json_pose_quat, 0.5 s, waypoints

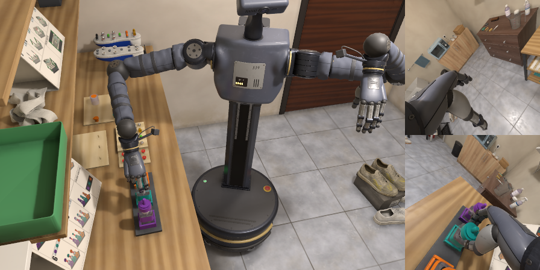R 518 -362 125, 0 0 -100, 89 45 0, 38, tips 15 20 124, 25 73 125, 6 73 125, -10 41 57, -22 41 52. L 421 354 471, 0 0 -100, -100 0 0, 96, tips 15 12 123, 21 -106 124, 4 -106 125, -13 -107 122, -28 -104 102. Base. Camera 1352 -10 1184, -73 -10 -68, -15 99 1
{"right": {"position": [0.518, -0.362, 0.125], "rotation": [0.001, -0.526, -0.850, 0.002], "gripper": 0.038, "thumb": [0.015, 0.020, 0.124], "index": [0.025, 0.073, 0.125], "middle": [0.006, 0.073, 0.125], "ring": [-0.010, 0.041, 0.057], "little": [-0.022, 0.041, 0.052]}, "left": {"position": [0.421, 0.354, 0.471], "rotation": [0.001, 0.707, -0.707, 0.000], "gripper": 0.096, "thumb": [0.015, 0.012, 0.123], "index": [0.021, -0.106, 0.124], "middle": [0.004, -0.106, 0.125], "ring": [-0.013, -0.107, 0.122], "little": [-0.028, -0.104, 0.102]}, "base": [0.000, 0.000, 0.000]}

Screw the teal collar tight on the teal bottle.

{"right": {"rotation": [0.001, -0.818, -0.575, 0.000], "gripper": 0.023, "thumb": [0.019, 0.061, 0.108], "index": [0.021, 0.051, 0.119], "middle": [0.006, 0.052, 0.117], "ring": [-0.010, 0.043, 0.056], "little": [-0.022, 0.042, 0.051]}}
